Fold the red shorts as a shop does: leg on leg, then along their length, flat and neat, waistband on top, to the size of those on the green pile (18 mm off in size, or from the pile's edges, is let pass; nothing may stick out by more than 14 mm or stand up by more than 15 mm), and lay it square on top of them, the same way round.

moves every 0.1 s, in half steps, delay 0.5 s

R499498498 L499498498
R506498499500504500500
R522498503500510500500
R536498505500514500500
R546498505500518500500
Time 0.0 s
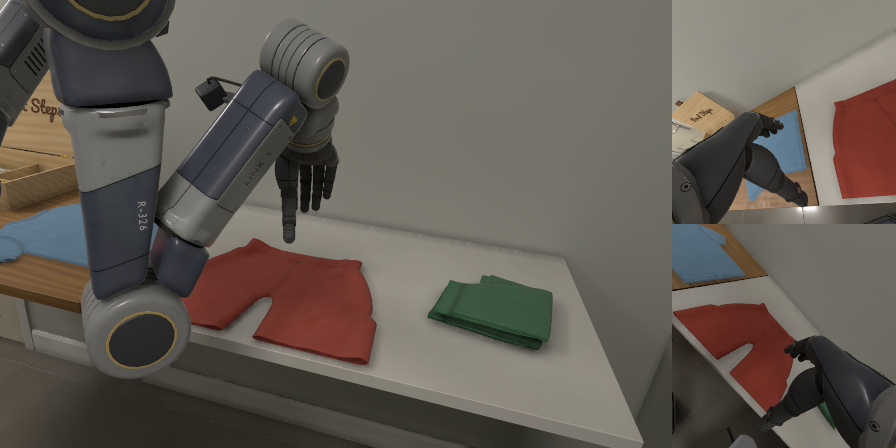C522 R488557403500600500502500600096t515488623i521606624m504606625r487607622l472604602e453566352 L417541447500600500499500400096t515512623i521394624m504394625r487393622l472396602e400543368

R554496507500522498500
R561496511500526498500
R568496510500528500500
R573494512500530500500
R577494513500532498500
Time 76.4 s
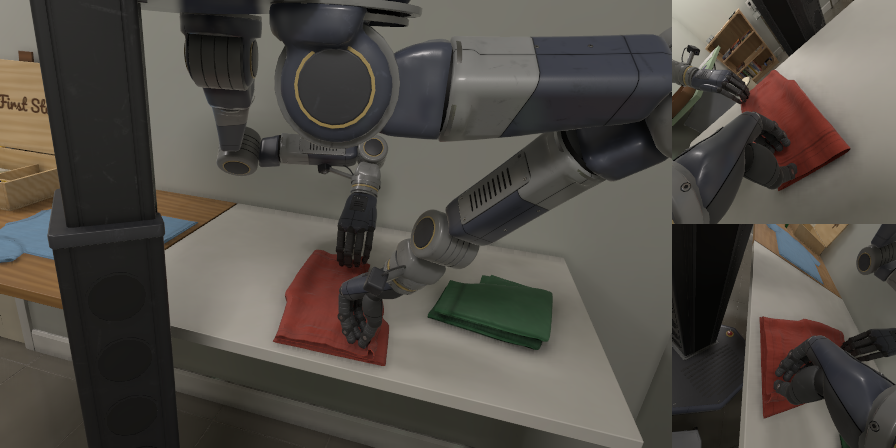C522 R516609408500600500429500571004t515538624i521556625m504557625r488557621l472559609e574504351 L513608478500600500525500597028t515475624i521432625m504432626r488431621l472429609e448561509

R511504497 L509504498
L502502499
hold
R500500498
hold
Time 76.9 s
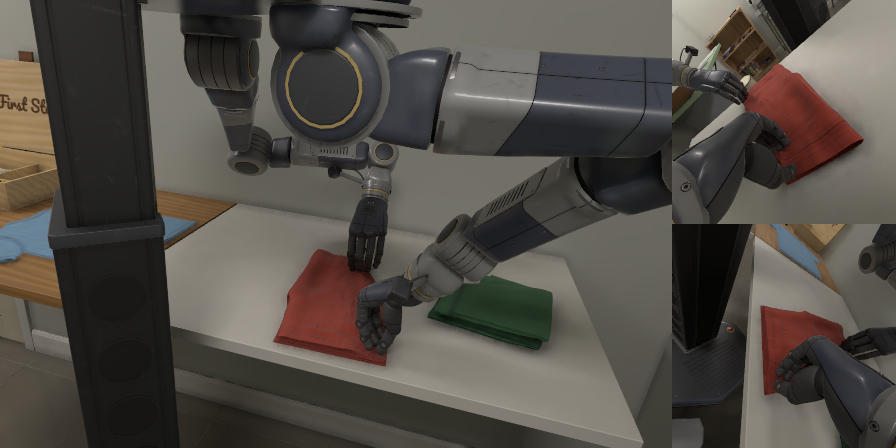C522 R523610406500600500429500570004t515538624i521556625m504557625r488557621l472559609e571509337 L519610477500600500525500597028t515475624i521432625m504432626r488431621l472429609e454561510

hold
hold
hold
L499500498
R499500498
hold
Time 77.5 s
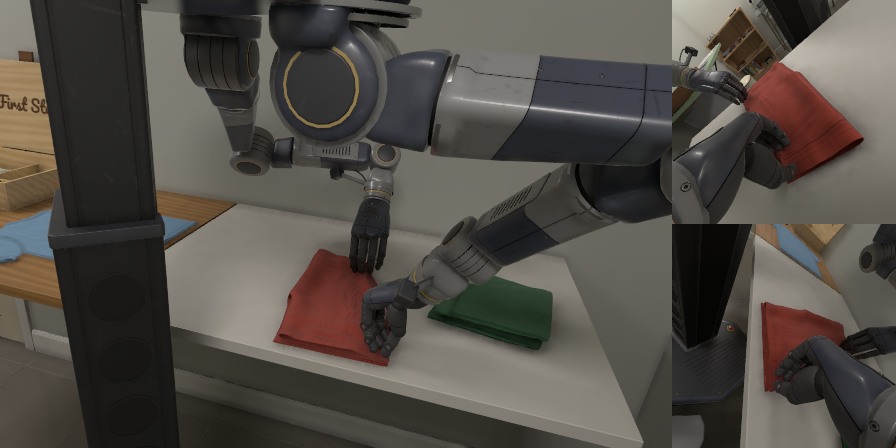C522 R525611405500600500429500570004t515538624i521556625m504557625r488557621l472559609e570511335 L520610476500600500525500597028t515474624i521432625m504432626r488431621l472429609e455561510

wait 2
R498502500
R498504500 L499502498
R498504500 L499504498
R499506498 L500504500
R499506498 L500504500
Rm500500501
hold
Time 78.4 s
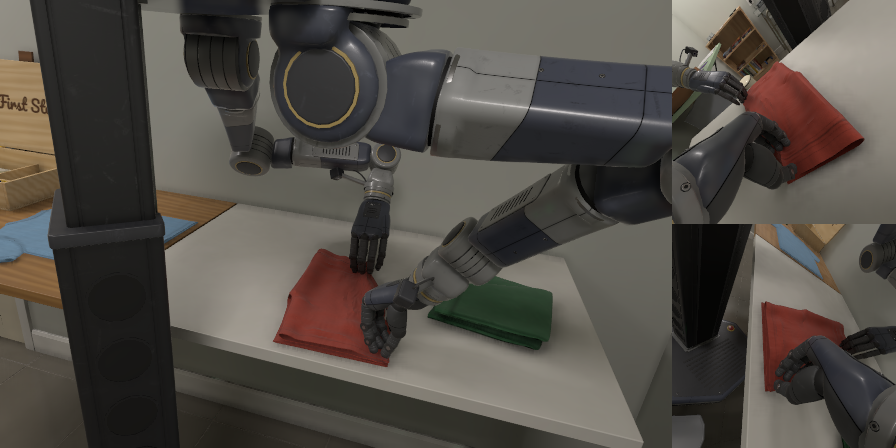C522 R525611405500600500429500570004t515538624i521556625m504557625r488557621l472559609e570511334 L520610476500600500525500597028t515475624i521432625m504432626r488431621l472429609e455561510

hold
R499506498i500501501
Lm499499499
Rm499501501 L498504500
hold
Ri500503500
R500506498 Lt500501500m500500501
hold
R500500498t500491499i501511500m500510500r500507500l500507500 L500498500t500511500i500489500m500490501r500491500l500491500
R499488498t500480499i501522500m500520500r500511500l500511500e497496489 L500488500t500518500i500482500m501482500r500487500l500487500
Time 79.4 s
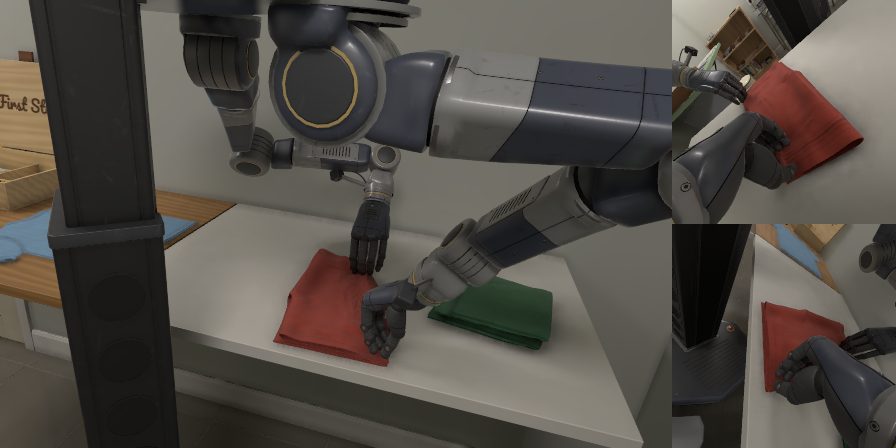C522 R524611406500600501429500571003t515537625i521555625m504556625r488557621l472559609e570512334 L520611476500600500525500597028t515474624i521432625m504432625r488431621l472429609e455561510

R496476501t500472499i501532499m501527499r500522500l499517501e493498486 L500480498t500518500i500482500m501482500
R493470502t500481500i500522499m501520499l500519500e495492488 L499476498t500510500i500493500m500492500
R489468503500502500500t500491500i499507500m500509500r500512500l501514499e496490493 L499474498t500499500i500502500m500501500
R488468505500508500500t500499501i499497501m500501501r500505500e496488491 L500474498m500504500
R484470506500514500500i500495501e496492491 L503476497t500496500
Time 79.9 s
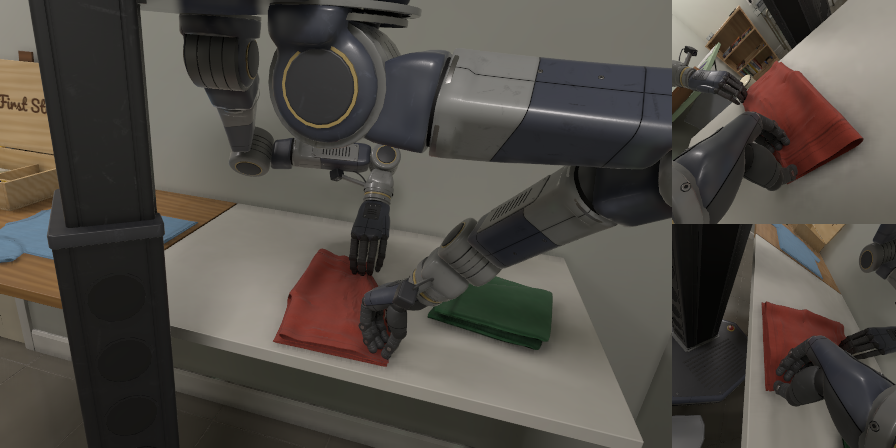C522 R525611405500600500429500570012t515533624i521561625m503560625r488561621l472562610e570511334 L520611476500600500525500597038t515479624i521426625m504427625r488426621l472424609e455561510

R481470510500518500500l500501500e496496493 L503476497
R476472513500520500500i500499500m500499500e499502496 L505476495
R472476514500522500500 L506476493
R465478516500524500500 L506478491
R462480520500526500500 L507482489
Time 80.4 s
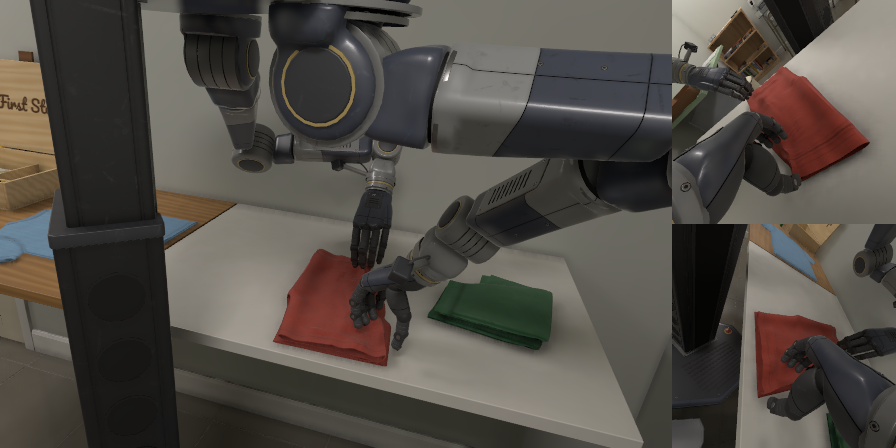C522 R523603406500600500432500573057t515511624i521584625m504583625r488582622l473584609e568509331 L520604476500600500525500597057t515490624i521417625m504417625r488418621l472416609e456559511

R460484521500528500500 L505484487
R459486525500528500500 L506486485
R458490527500526500500 L506488483
R456492528500526500500e470600530 L507490481
R456496530500528498500e471596544 L505492479
